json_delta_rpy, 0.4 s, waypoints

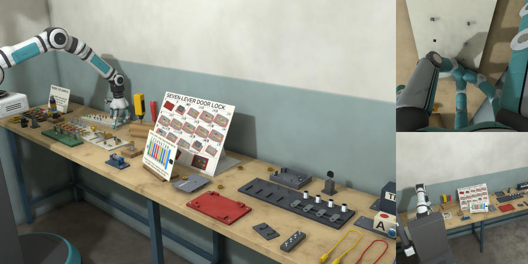R 694 -144 13, 0 0 -100, 63 -77 0, 0, tips 0 -6 131, 110 -35 132, 5 5 132, -6 6 132, -109 -35 133. Base. Camera -876 -1740 750, 77 53 -35, 55 -83 -5

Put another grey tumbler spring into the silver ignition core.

{"arm": {"position": {"x": 0.0, "y": 0.0, "z": 2.0}, "rotation": {"roll": 0.0, "pitch": -0.1, "yaw": 0.5}, "thumb": {"thumb_x": 0.0, "thumb_y": 12.6, "thumb_z": -11.6}, "index": {"index_x": -9.7, "index_y": 2.8, "index_z": 8.0}, "middle": {"middle_x": -7.4, "middle_y": -9.0, "middle_z": -10.3}, "ring": {"ring_x": 8.5, "ring_y": -9.8, "ring_z": -9.7}, "little": {"little_x": 11.5, "little_y": 3.4, "little_z": 8.0}}, "base": {"forward": 0.4, "left": 0.2, "turn_left": 0.0}}
